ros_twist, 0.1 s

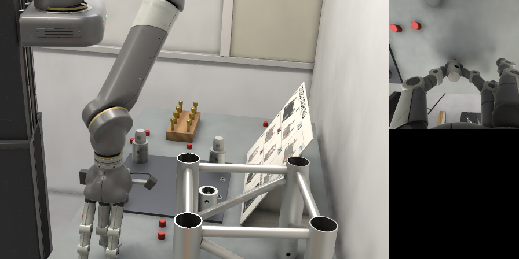R 189 -441 71, 0 0 -100, -26 -97 0, 26, tips 0 -26 175, 30 102 173, 0 23 177, -30 102 173. Base. Camera 238 -1446 775, 12 91 -41, 99 -11 4

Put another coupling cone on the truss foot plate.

twist: {linear: {x: 0.023, y: 0.018, z: 0.104}, angular: {x: 0.00, y: 0.00, z: -0.18}}
gripper: {position: 0.012}
thumb: {thumb_x: 0.000, thumb_y: 0.000, thumb_z: 0.000}
index: {index_x: 0.000, index_y: 0.000, index_z: 0.000}
middle: {middle_x: 0.000, middle_y: 0.000, middle_z: 0.000}
ring: {ring_x: 0.000, ring_y: 0.000, ring_z: 0.000}
cmd_vel: {linear: {x: 0.000, y: 0.000}, angular: {z: 0.00}}
